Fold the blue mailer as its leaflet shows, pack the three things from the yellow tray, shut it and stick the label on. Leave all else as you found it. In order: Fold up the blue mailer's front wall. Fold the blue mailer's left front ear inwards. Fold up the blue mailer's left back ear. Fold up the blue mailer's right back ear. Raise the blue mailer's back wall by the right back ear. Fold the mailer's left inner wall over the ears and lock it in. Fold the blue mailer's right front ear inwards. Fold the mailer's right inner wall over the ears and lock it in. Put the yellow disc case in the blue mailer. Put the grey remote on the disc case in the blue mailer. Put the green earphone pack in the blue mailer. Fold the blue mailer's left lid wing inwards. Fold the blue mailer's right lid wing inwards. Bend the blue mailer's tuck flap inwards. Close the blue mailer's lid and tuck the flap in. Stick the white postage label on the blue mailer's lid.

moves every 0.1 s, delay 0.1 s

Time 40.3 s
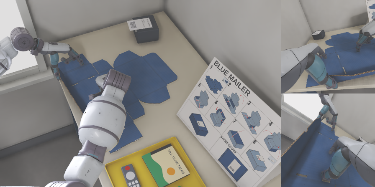C551 R467779472501600500462500593052t522508653i521606654m508554592e450733342 L427778514524594476420505440077t523509653i521377655m508446593e300753452

L534505496501506507500
L533504490503505507500
L531504482505504508500t500499500
L527504477506503508500t501498501
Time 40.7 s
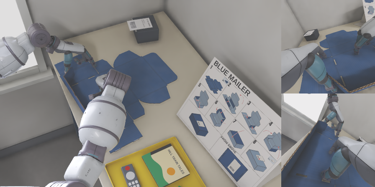C551 R467779472501600500462500593052t522508653i521606654m508554592e451733342 L438779511514596477416500446079t519511652i521377655m508446593e313751456

L523504472507502508500t501497501
L517504470508500508500t502496501
L511503471507500507500t503496501
L506502473506500505500t504498500
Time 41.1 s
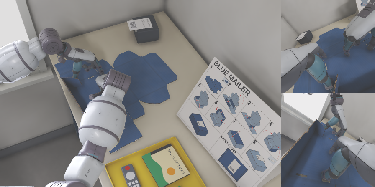C551 R467779472501600500462500593052t522508653i521606654m508554592e451733342 L446780498502599488415495448075t519506653i521377655m508446593e319752453

L502502480504500504500t504500500
L500503486
L500502494501500501500t502502500
Lt501502500
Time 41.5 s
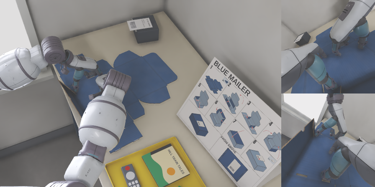C551 R467779472501600500462500593052t522508653i521606654m508554592e451733342 L446780492499600492415495447074t522506654i521377655m508446593e319753451

L502501504t501502500
L503499509499500499500t500502500
L503495516499500497500
L502492521499500496500t499502499
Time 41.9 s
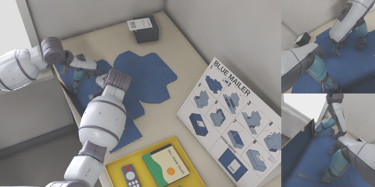C551 R467779472501600500462500593052t522508653i521606654m508554592e451733342 L446779494500600492415496447076t523507654i521377655m508446593e319753452

L500487523499501496500
L498482523499502496500
L498477521499504496500t499501500
L498475518500505497500t499499500
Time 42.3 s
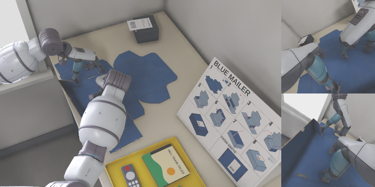C551 R467779472501600500462500593052t522508653i521606654m508554592e451733342 L446772502505599491414500449077t522508653i521377655m508446593e318750457

L500474514501507498500
L502477509501507498500
L502483506501506499500
L501491504500504500500
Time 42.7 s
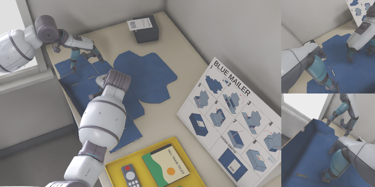C551 R467779472501600500462500593052t522508653i521606654m508554592e451733342 L445760507508599492409504458076t521507653i521377655m508446593e318746463

L502496503500502500500
hold
hold
hold
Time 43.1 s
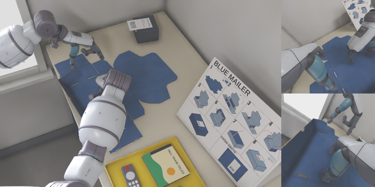C551 R467779472501600500462500593052t522508653i521606654m508554592e451733342 L445759508508599492409504460076t521507653i521377655m508446593e318745464

hold
L501503503500502500500t500496500i500504500
L501504505501505500500t500492500i500507500
L501505508502508500500t500490500i500510500
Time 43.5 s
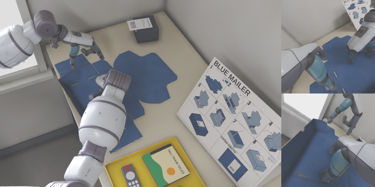C551 R467779472501600500462500593052t522508653i521606654m508554592e451733342 L445759508508599492407505462069t521503653i521381655m508446593e318744465

L501506511502511500500t500489500i500510500
L500507513502514500500t500489500i500510500
L500507513502515499500t500490498i500510496
L500506513502515499500t501489491i501511490
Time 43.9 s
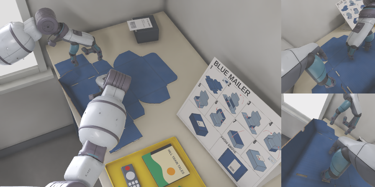C551 R467779472501600500462500593052t522508653i521606654m508554592e451733342 L445761512507600495402506480049t521490653i521395654m508446593e317741469

L500506514503515499500t502489485i502510486
L500506514503516500500t502490483i502507488
L500507514503516500500t501493498i501506497m500500498
L501507513502515500500t500498495i501502494m500500499
